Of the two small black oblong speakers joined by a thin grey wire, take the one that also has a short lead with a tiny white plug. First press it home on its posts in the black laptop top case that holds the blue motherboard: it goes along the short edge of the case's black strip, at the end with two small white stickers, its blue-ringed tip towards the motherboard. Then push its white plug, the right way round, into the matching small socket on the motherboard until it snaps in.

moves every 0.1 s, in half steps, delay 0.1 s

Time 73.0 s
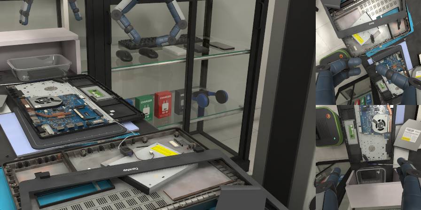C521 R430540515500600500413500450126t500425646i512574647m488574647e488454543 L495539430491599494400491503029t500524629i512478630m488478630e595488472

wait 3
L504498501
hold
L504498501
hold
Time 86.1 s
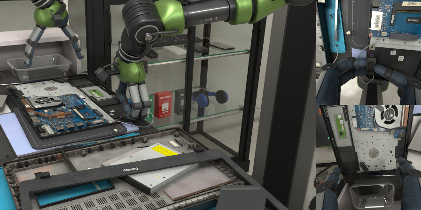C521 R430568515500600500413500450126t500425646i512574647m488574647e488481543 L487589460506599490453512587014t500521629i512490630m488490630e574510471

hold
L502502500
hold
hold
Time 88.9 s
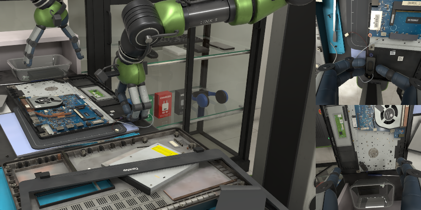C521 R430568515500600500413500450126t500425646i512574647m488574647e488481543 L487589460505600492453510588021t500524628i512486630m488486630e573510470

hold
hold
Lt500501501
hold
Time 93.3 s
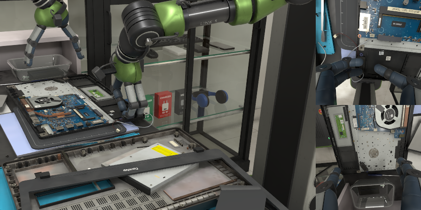C521 R430568516500600500413500450126t500425646i512574647m488574647e488481542 L483589464500600500450500586022t500521629i512481629m488481629e573509470

L504480501i500498503m500499503
L504466499
L504458499i500500499m500501500
L504468501i500501499m500501499
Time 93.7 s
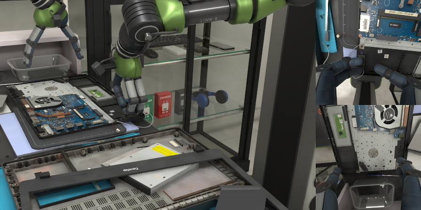C521 R430568515500600500413500450126t500425646i512574647m488574647e488481543 L483585464500600500450500586024t500521629i512480632m488480632e574510471

L502484502i500501499
Lm500500499
hold
hold
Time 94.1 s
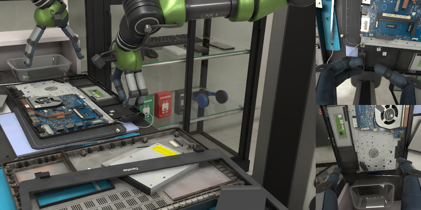C521 R430568515500600500413500450126t500425646i512574647m488574647e488481543 L483582464500600500450500586023t500521629i512480631m488481631e575510471

L496498487491512508500m500501500
L489498473482522513500t500498499i500502499m500502499
L483498462475530519500t500497500i500504500m500504500
L481498461473532519500t500499499i500501499m500501499
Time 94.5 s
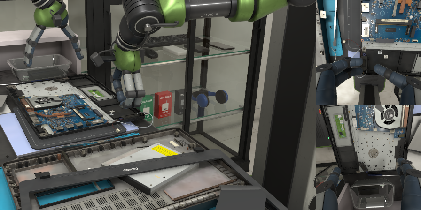C521 R430568515500600500413500450126t500425646i512574647m488574647e488481543 L482582461494600494457503590021t500520629i512481631m488482630e575510471

L479496463473532519500t500498499i500502499m500501499
L478494465474532517500t500499500i500501500m500501500
L478492467474532517500t500498500i500502500
L480490467474532517500t500499500i500501500m500501500
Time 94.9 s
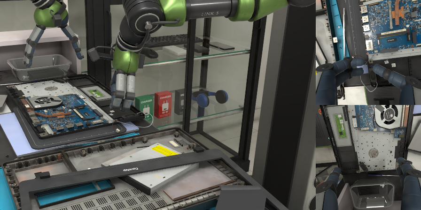C521 R430568515500600500413500450126t500425646i512574647m488574647e488481543 L477581454481596480475515596017t500518629i512484630m488484630e575510471

L481490471474534517500t500498501i500501501m500501501
L481490473474534515500t500499500i500501500m500501500
L479488475474534513500t500499500i500501500
L480488477474534513500
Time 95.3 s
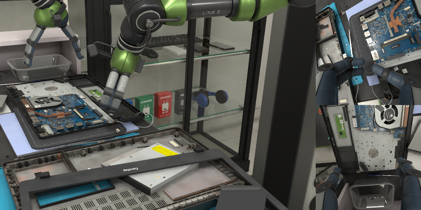C521 R430568515500600500413500450126t500425646i512574647m488574647e488481543 L473580449466590471493528596014t500516629i512485631m488485631e576511471

L480486479474536513500t500500501
L482486481474536513500
L483486483476536512500
L483486485475536510500
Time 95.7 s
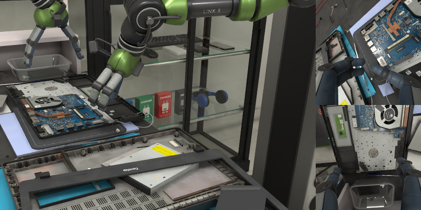C521 R430568515500600500413500450126t500425646i512574647m488574647e488481543 L469577445452581466511544589014t500516630i512485630m488485630e576511471

L483486487475536510500
L484486491475536508500
L484486493475536508500
L485486495475536506500
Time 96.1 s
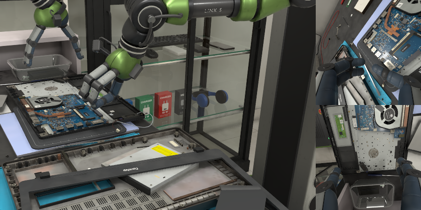C521 R430568515500600500413500450126t500425646i512574647m488574647e488481543 L465575442440573467527558577014t500516630i512485630m488485630e576511470

L487488496475538506500
L489488496477538506500
L489490498477538506500
L490490500476538504500
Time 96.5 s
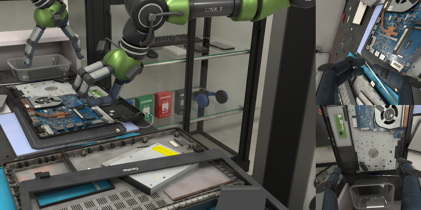C521 R430568515500600500413500450126t500425646i512574647m488574647e488481543 L462573442430566472541569559014t500516630i512485630m488485630e577511470

L492492501476538502500
L494492503476538502500
L496494503476538502500
L499496504478538502500
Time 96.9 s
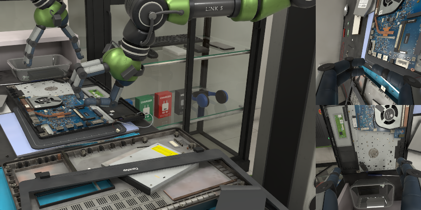C521 R430568515500600500413500450126t500425646i512574647m488574647e488481543 L460572442423561480551577537014t500516630i512485630m488485630e577511470

L499496504478538500500
L501498506478538500500
L501500506477538498500
L503502508477538498500
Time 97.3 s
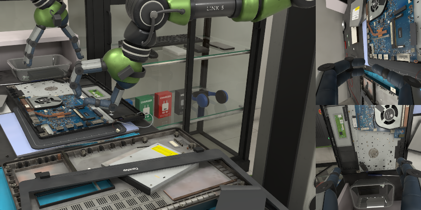C521 R430568515500600500413500450126t500425646i512574647m488574647e488481543 L460571443419558491557581512014t500516630i512485630m488485630e577511470

L505502505477538498500
L507502507477538496500
L511504506479538496500
L511506506479540494500
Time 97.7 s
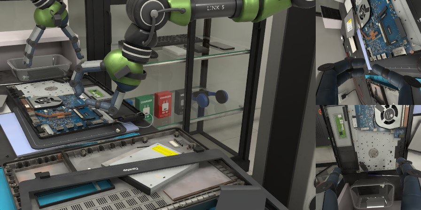C521 R430568515500600500413500450126t500425646i512574647m488574647e488481543 L460572445420560503559580487014t500516630i512485630m488485630e577511470

L513508506479540494500
L515508504479538494500
L517510503479538494500
L519510503478538492500
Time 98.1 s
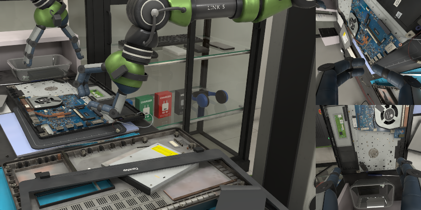C521 R430568515500600500413500450126t500425646i512574647m488574647e488481543 L462574446424564514555574462014t500516630i512485630m488485630e577511470

L519512503478538492500
L521512502478538490500
L522512500480538489500
L526512498480538487500
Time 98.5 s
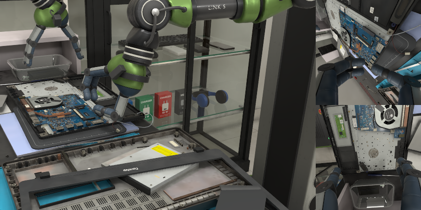C521 R430568515500600500413500450126t500425646i512574647m488574647e488481543 L466576446432570522547565440014t500516630i512485630m488485630e577511470

L526514496480538487500
L526514496480538487500
L527514493480538487500
L529512491479538485500
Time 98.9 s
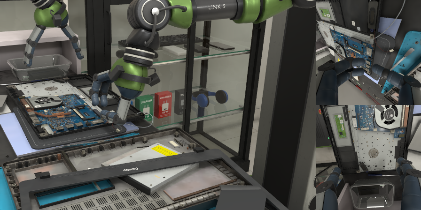C521 R430568515500600500413500450126t500425646i512574647m488574647e488481543 L470579446444578528535553423014t500516630i512485630m488485630e577511470

L532512488479538485500
L531514489481534485500
L523520492486526490500
L513526496491514493500
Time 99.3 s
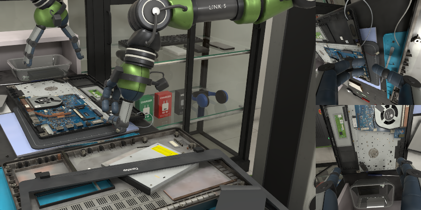C521 R430568515500600500413500450126t500425646i512574647m488574647e488481543 L476582444458586529520540411014t500516630i512485630m488485630e577511469

L506520499
hold
L502502502500500500500
hold
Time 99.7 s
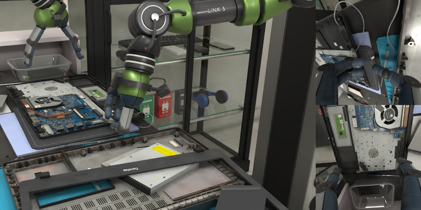C521 R430568515500600500413500450126t500425646i512574647m488574647e488481543 L477586443461588528517537409014t500516630i512485630m488485630e576511469

hold
L504506501
L506514501500502500500
L506516501
L504514501
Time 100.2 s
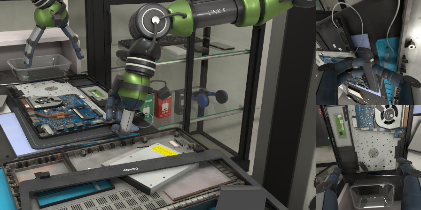C521 R430568515500600500413500450126t500425646i512574647m488574647e488481543 L477587443461588529517537409014t500516630i512485630m488485630e576511469

L504510501
L502508500
hold
hold
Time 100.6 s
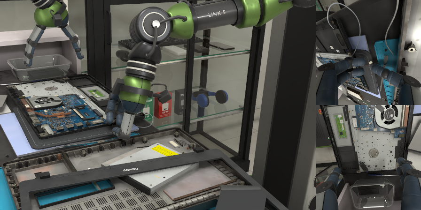C521 R430568516500600500413500450126t500425646i512574647m488574647e488481543 L478589443461588528517537408013t500515629i512485630m488485630e576510469

hold
Lt500496500i500504500m500504500
Li500505500m500505500
Lt500496500i500505500
Lt500496500i500505500m500505500
